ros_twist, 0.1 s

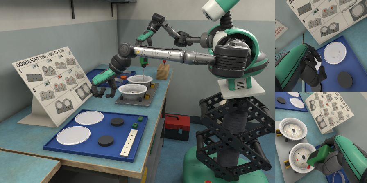R 524 -36 993, -1 1 -100, 76 65 0, 35, tips 16 21 124, 21 72 125, 5 72 125, -12 68 122, -27 68 109. L 575 477 904, -1 0 -100, -98 -18 1, 4, tips 17 -33 106, 18 -61 108, 7 -43 74, -10 -40 66, -21 -39 60. Base. Camera 263 1178 1229, 22 -91 -36, -97 -24 0

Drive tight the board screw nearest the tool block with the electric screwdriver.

right_twist: {linear: {x: -0.001, y: -0.009, z: -0.012}, angular: {x: 0.00, y: 0.00, z: 0.00}}
right_gripper: {position: 0.020}
right_thumb: {thumb_x: 0.000, thumb_y: 0.000, thumb_z: 0.000}
right_index: {index_x: 0.000, index_y: 0.000, index_z: 0.000}
right_middle: {middle_x: 0.000, middle_y: 0.000, middle_z: 0.000}
right_ring: {ring_x: 0.000, ring_y: 0.000, ring_z: 0.000}
right_little: {little_x: 0.000, little_y: 0.000, little_z: 0.000}
left_twist: {linear: {x: 0.000, y: 0.000, z: 0.000}, angular: {x: 0.00, y: 0.00, z: 0.00}}
left_gripper: {position: 0.004}
left_thumb: {thumb_x: 0.000, thumb_y: 0.000, thumb_z: 0.000}
left_index: {index_x: 0.000, index_y: 0.000, index_z: 0.000}
left_middle: {middle_x: 0.000, middle_y: 0.000, middle_z: 0.000}
left_ring: {ring_x: 0.000, ring_y: 0.000, ring_z: 0.000}
left_little: {little_x: 0.000, little_y: 0.000, little_z: 0.000}
cmd_vel: {linear: {x: 0.000, y: 0.000}, angular: {z: 0.00}}
